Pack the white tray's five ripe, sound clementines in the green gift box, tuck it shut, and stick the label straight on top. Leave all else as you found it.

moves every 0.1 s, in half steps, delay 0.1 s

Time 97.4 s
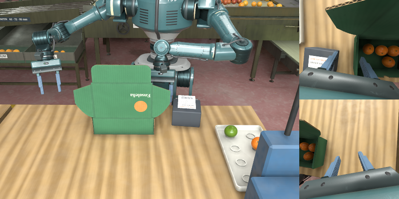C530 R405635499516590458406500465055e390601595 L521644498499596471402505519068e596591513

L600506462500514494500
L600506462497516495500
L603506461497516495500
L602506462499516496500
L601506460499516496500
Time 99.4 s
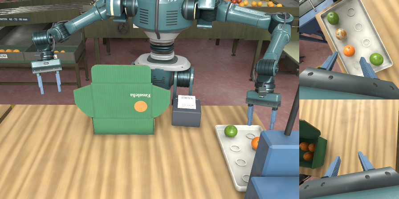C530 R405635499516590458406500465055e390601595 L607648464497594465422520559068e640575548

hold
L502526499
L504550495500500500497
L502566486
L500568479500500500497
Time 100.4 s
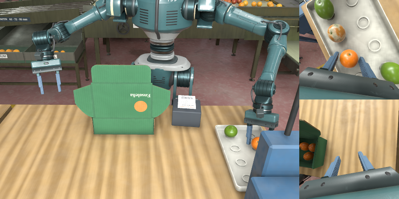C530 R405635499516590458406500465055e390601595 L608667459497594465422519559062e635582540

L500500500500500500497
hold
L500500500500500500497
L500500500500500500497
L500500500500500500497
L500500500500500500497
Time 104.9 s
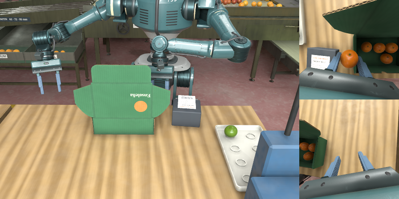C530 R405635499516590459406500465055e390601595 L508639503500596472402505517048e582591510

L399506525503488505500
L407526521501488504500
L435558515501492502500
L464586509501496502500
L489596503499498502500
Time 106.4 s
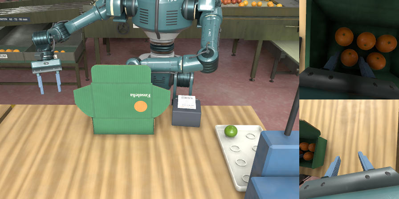C530 R405635499516590458406500465055e390601595 L487662508501597474400503508059e561602514

L501418498
L500414500
L499420502
L500436500
L498456499
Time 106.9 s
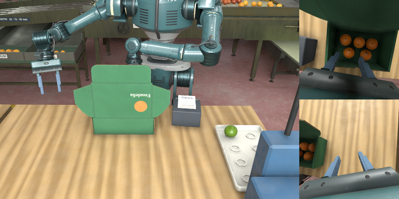C530 R405635499516590458406500465055e390601595 L488641508500597474400502508059e561593511

L498478499
L500494500
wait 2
B500500501
B495496510
B487489526
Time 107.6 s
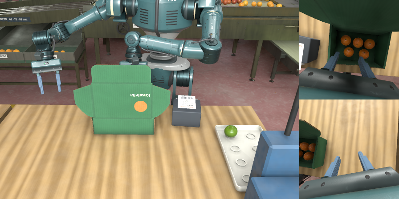C530 R405635498516590459406500465055e390601594 L488638508501597474400503507059e561592511

B478481543
B471475555
B468473561
B469473562
B472475556
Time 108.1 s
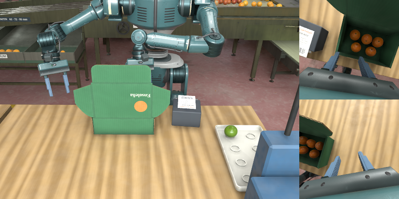C530 R418635495523590462415500448055e385601585 L497638520505597475401503489059e569592539

B478480545
B487488528
B495496510
hold
hold
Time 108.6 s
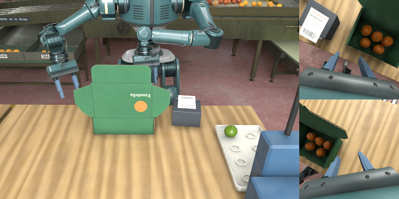C530 R426635493528590465421500438055e383601581 L502638528508597476403503477059e571592552

R500500500499500502500
hold
hold
R502496499498500499535 L503500497500502500509
R511472491494498492500 L522498479496508499500
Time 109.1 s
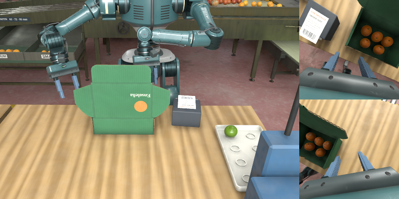C530 R426635493527590465421499438055e383601580 L502638527508597476403503478059e571592551

R522444481487498486500 L546496461492514500500
R532422474481496480500 L563494445488520499500
R537408471477494477500 L572494435486524498500
R537404471476496474500 L575494432485526500500
R539408472476496474500 L575492432485526500500
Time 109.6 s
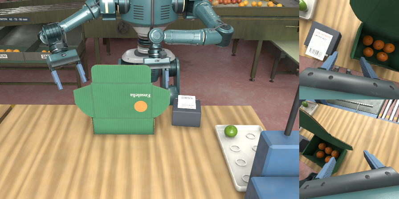C530 R433616487542578453423502436090e384600578 L517637514504594465400502494068e588588555

R546416476476494474500 L575492434486524498500
R552428479476494474500 L575494434486524498500
R561438484476496474500 L572494429485526500500
R570450489478496475500e530534488 L567492425484526499500
R577462493476496474500 L553488417484526499500
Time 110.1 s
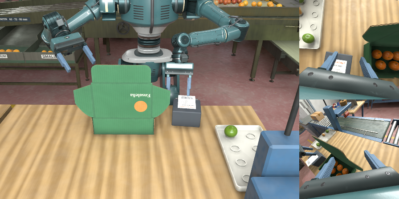C530 R448595482560553440427505431090e389605574 L537635495495588453402504518068e603584563

R584474499476494474500 L534488408484528498500
R590486505476494474500 L513486402484528498500
R596496506476496474500 L498484404485526500500
R599500509478496475500 L491488423488520499500
R596498513477494477500 L491492445492514500500
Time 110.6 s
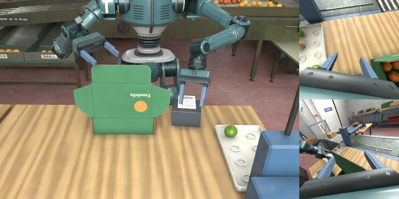C530 R472590482572523435432506427090e402618573 L543631469483580443409509541068e598583559

R576498511481496480500 L493496473
R552500506487498486500 L498498493498502499500
R528500504
R508500500499500498500
R500500500
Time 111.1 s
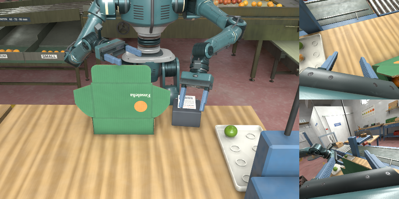C530 R488590484576505435435505425090e411625574 L542630464480579442411511545068e595583558

hold
R500502500
R501514502
R500526508
R498524520498498501500
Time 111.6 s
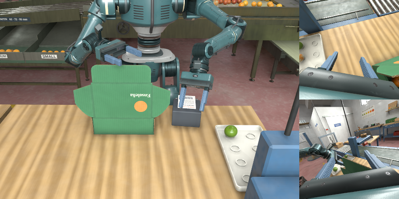C530 R488592484576505435435506425090e410626576 L542630464480579442411511545068e595583558

R499516533
R498522537500500500500
R498524537
R498528537502500499500
R498532537502500499500
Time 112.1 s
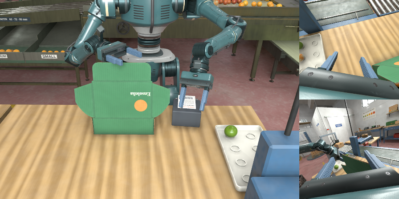C530 R487594494576502435435501424090e407629584 L542630465480579442411511545068e595583558

R498538535
R498546530504500499500
R498558529504500499500
R498566522
R499560518507498496500
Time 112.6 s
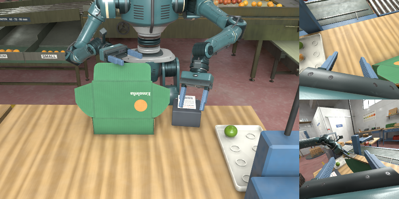C530 R487602504575501434434499425090e404631596 L542630464480579442411511545068e595583558

R498558514511498497500
R498550506521500500500
R500538494529500500500
R499532483533500501500
R501528475535500502500
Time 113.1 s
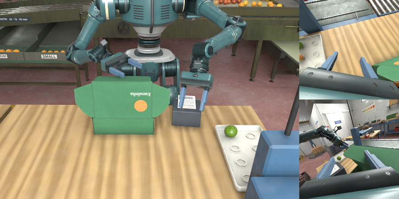C530 R487613505576510436435511425090e405632598 L542630464480579442411511545068e595583558

R500524477531500500500
R501514484525500501500
R501488498520500502500
R499460510516500501500
R500440508516500501500
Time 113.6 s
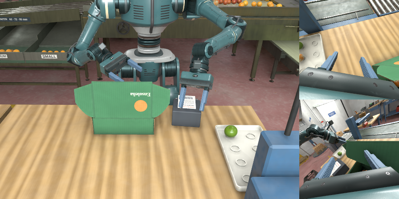C530 R487613502576524440435527429090e407632591 L542630464480579442411511545068e595583558

R496432501516500502500
R478438496515502506500
R454450493513504514478
R427468488510506524500
R406488480509508527500
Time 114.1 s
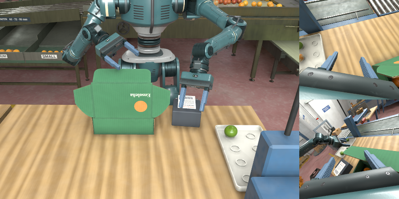C530 R480598502572538442431530435081e401622579 L542630464480579442411511545068e595583558

R402510466507508525500
R407526453504506522500e468472501
R411532446505506520500e480480498
R416534445505506518500
R416534445503506518500
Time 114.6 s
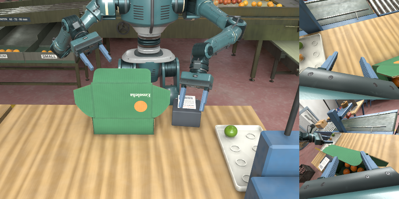C530 R454603491557556441421518441068e392613578 L542630464480579442411511545068e596583558

R414536444503506518500
R414536444503506518500
R414534442505506518500
R414536442505506520500
R420542446504506522500
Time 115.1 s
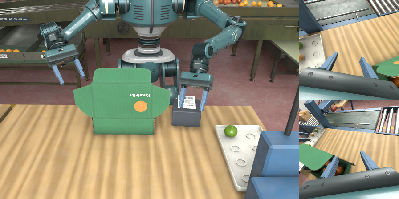C530 R431612475544567441416507446068e391607573 L542630464480579442411511545068e596583558

R432558447506506524500
R448570450507508527500
R472566461506508524500
R489552474503506518500
R497528489502504509500
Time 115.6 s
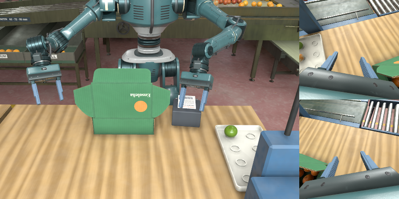C530 R416628463525578443414492450068e395605566 L542630464480579442411511545068e596583558

R501508498499502504500
R502500501
R500500500500500500500
Re507504498
hold
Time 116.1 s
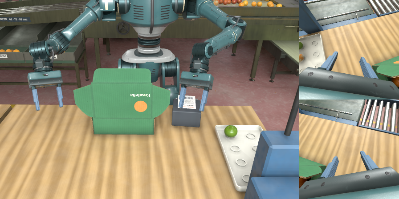C530 R416630462522579443413489451068e396605566 L542630464480579442411511545068e595583558

hold
R518502518 L478498512
R535500537498500499500 L457496525498500499500
R535498545497498503500 L457494536497504497500
R529498546496494505500 L468496541497508495500
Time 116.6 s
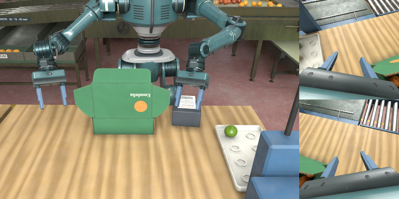C530 R421630467522578442413489451068e394608571 L536629468480578441411512545068e595583558

R525498544496490505500 L476498541498510493500
R519498543498488508500 L480498542496512491500e515490506
R525496543497484510500 L472496542496516491500
R532496540495482509500 L464496540496518491500
R538496534495478509500 L460498532497520489500
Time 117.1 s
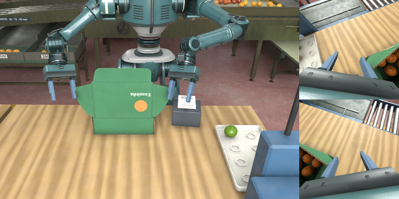C530 R426630479522578442421480443067e388608579 L530628479480578441418520554068e599582559

R544496527495474509500 L456498525497524489500
R545496519493470509500 L454498516494530492500
R542498512494468507500 L457498513493534494500
R538500507493466502500 L463498506492534498500
R531500500492466500500 L467500499492534500500
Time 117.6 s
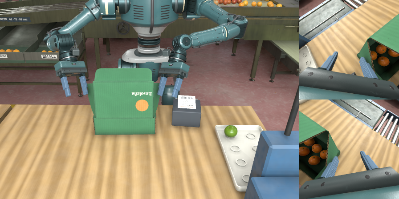C530 R438629485532577444441470425068e387607580 L519628485470577443438530572068e597581558

R526500497490466497500 L472500496491536502500
R526500497490464497500 L472500496491536502500
R526500495490464497500 L474500495491536502500
R526500497490466499500 L474502497491536502500
R523502498491466502500e517510484 L476504497492536500500
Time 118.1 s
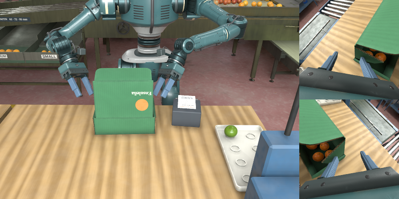C530 R444629484549572451465464413068e388607578 L512627484454572449462536585068e596581558

R521504500495464505500 L478500498493534496500
R520504502496464507500 L480500498495536495500
R518504503496468507500 L483502501498534493500
R514502502496474505500 L487504502497526495500
R510502501497480503500 L489502501497520497500
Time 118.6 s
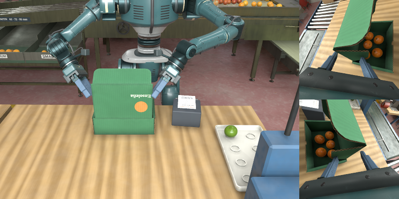C530 R450630485560573466499458409068e393608571 L506628484441573464496542591068e592583555

R504500501
R502500501500496500500 L498500499
L500500500500500500500
hold
R500500500500502500500
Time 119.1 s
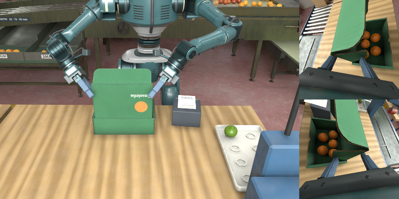C530 R451629485562573470507457410068e394608570 L505628484440573467503543590068e591583555

hold
hold
R503502503496490501500 L495502503496510499500
R508504509491480504500 L491504508490520497500
R511508512486474504500 L490506512487526496500
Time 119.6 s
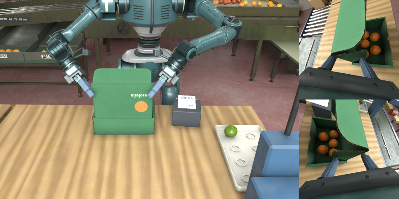C530 R451630486562573472513454412068e394608570 L505629485438573469510546588068e590584555

R513508514484470504500 L488506513485530494500
R514510516484466504500 L488508513485532494500
R514510516484466504500 L487510515485532496500
R514510516484468504500 L490510514485532496500
R512512516484468506500 L490510514485532496500
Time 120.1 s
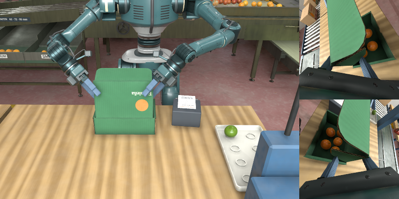C530 R454632489566572479537444426068e394608570 L502631488435572477535556576068e589586555

R512514518484468506500 L489512516485530496500
R512514518482468505500 L489514516483530495500
R512514518482468505500 L489514516483530495500
R510516517482468505500 L489514516483532495497
R510516517482468503500 L491516516483532495509
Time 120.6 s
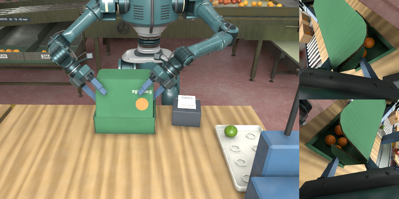C530 R456635494567573488561436453068e395609570 L499634493433572486559564549066e587590555

R508518515484468504500 L491518516483532493500
R508520517484468506500 L493518517483532493500
R506520516482470505500 L493520517483532493500
R504522516482468505500 L494520515481532493500
R502520513483470508500 L494520515484530491500
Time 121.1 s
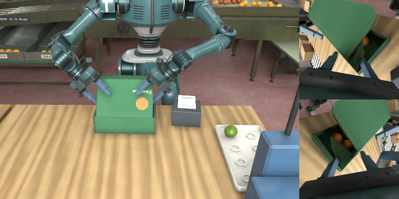C530 R458640498566575496573434484068e396610570 L498639497434575493573566519068e585592555

R504516514487476517500 L494516515488524482500
R507508512490484526500 L492510512491516473500
R506504508493490525500 L493504509495510474500
R504502507496496520500 L499500504497506481508
R494504507503504511500 L511488497497502489500
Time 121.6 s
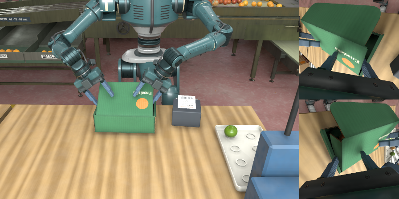C530 R458643501551586498586449500069e396608568 L497642500448585497585552504071e580588552

R482506505510512503500 L521472493500498494500
R471508508515516500500e492502512 L521454493505488497500e516464496
R466508509515518500500e490502514 L511442497509478496500
R471508506512516501500 L509436498512472495500
R480506505510512503500 L507430498514468496500
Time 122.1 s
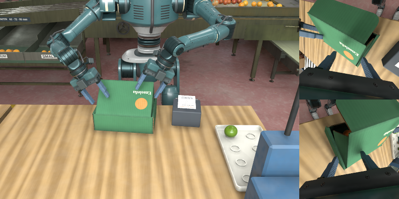C530 R452644503551586501585450483069e394607570 L501629499452588495586548519077e583579551

R487504502 L506428500514468496500
L504432501514468496500
L498446501514466496500
L493464504514466496500
L487484509516466496500
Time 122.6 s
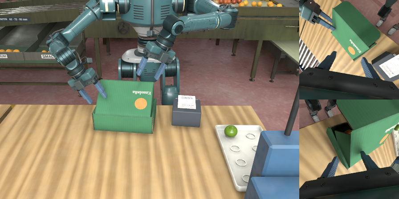C530 R451644503550586501585451479069e393607570 L501613499458590492576540551077e582568550

L482500512516468496500
L480508513514468496500
L480510513514466496500
L479510515514468496500
L479512515514468496500
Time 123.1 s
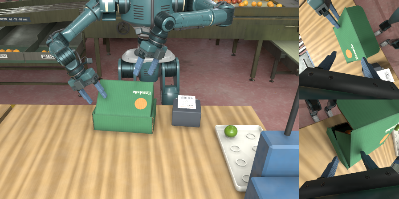C530 R451644503550587501585451479068e393607570 L496614503464593493557528577077e577566549

L479512515514468496500
L479512515514466496500
L479510515514466496500
L479510515513468498500
L477510514513466498500
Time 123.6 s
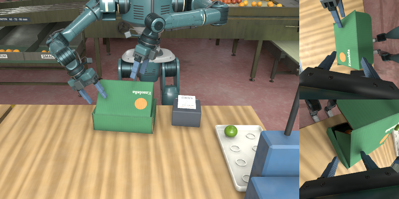C530 R451644503550587501585451479069e393607570 L490617507469595495531514594077e571565548

L477512514514466496500
L479512515514468496500
L479510515514470496500
L484508512511474497500
L490506507509482498500
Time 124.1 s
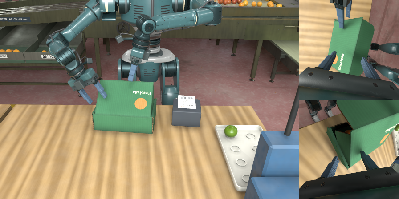C530 R451644503550587501585451479069e393607570 L484620511474596499502501600077e565565547

L495504505504490499500
hold
hold
hold
L498520508504508499500
L498540516510514501500
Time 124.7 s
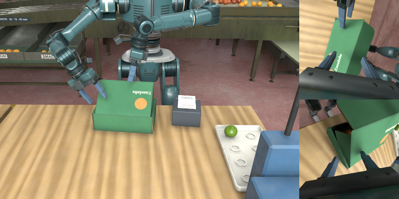C530 R451644503550587501585451479068e393607571 L484621512474597500498499600077e564566547

L497548518510516501500
R500498500500502500460 L499546516506512500500
R506474500500512500460 L500542515498506499500
R515452492501520502460 L500532508494502500500
R530462459503520505460 L501518504494502500500
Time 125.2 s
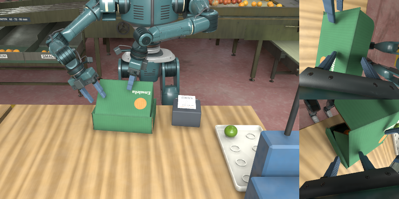C530 R452641503550587498583451474049e393606570 L483633516475596507508495600077e563573547

R543490423506518508460
R549510408508514509465
R545522413506512510500
R539552436502508507500 L500502500
R531578465501504504500 L500502500500500500497
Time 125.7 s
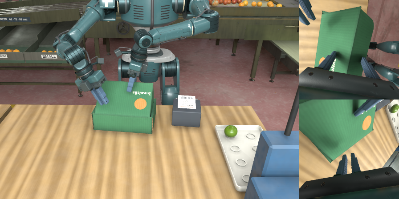C530 R463641483543590496582459460004e412604552 L483635517475597505509497600077e564573547

R520582489 L501504498494498500500
R512570501 L501506496487498502495
R506542514 L501506496483500501500e511488499
R505518520e493520517 L499506496481500501496
R500502515 L499506496481500501500
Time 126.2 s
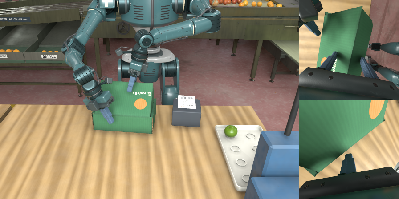C530 R467658482542591496582461459000e416610554 L483636516474596495509508599068e566571547

L499508498481500503496
L499510498481500503500
L500508494481500503495
L500508494479500500500
L501508496479500500495
